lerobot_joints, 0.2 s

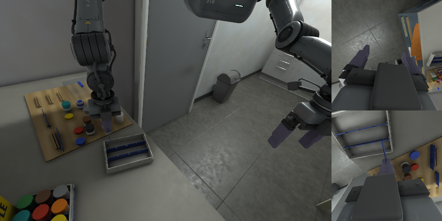R joints 64 60 -91 76 -64 -7 88, 466 -464 87, 0 0 -100, 30 -95 0, 1. L joints 59 -11 7 34 -74 -102 80, 637 75 234, 0 0 -100, 0 -100 0, 94. Torso joints 584. Base. Camera 876 -345 527, -76 16 -63, 9 99 14
{"right_j1.pos": 64.1, "right_j2.pos": 59.9, "right_j3.pos": -90.8, "right_j4.pos": 76.5, "right_j5.pos": -63.9, "right_j6.pos": -6.9, "right_j7.pos": 87.6, "right_grip.pos": 1, "left_j1.pos": 59.1, "left_j2.pos": -11.2, "left_j3.pos": 6.7, "left_j4.pos": 34.2, "left_j5.pos": -74.3, "left_j6.pos": -101.9, "left_j7.pos": 80.2, "left_grip.pos": 100, "t1.pos": 583.7, "forward.pos": 0.0, "left.pos": 0.0, "turn_left.pos": 0.0}

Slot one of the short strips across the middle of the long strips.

{"right_j1.pos": 66.2, "right_j2.pos": 53.4, "right_j3.pos": -92.4, "right_j4.pos": 73.6, "right_j5.pos": -65.1, "right_j6.pos": -7.4, "right_j7.pos": 91.9, "right_grip.pos": 0, "left_j1.pos": 59.1, "left_j2.pos": -11.3, "left_j3.pos": 7.0, "left_j4.pos": 34.2, "left_j5.pos": -74.5, "left_j6.pos": -102.2, "left_j7.pos": 80.3, "left_grip.pos": 100, "t1.pos": 583.1, "forward.pos": 0.0, "left.pos": 0.0, "turn_left.pos": 0.0}
